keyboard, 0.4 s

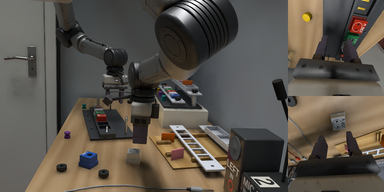R 5 276 747, 0 100 0, 5 0 100, 49. L -107 262 1110, 0 100 0, -96 0 -28, 42. Camera 362, 1 21 98, 100 -6 0

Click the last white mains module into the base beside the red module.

R> a12 f21 w8 L> d65 r18 w67 e1 z27
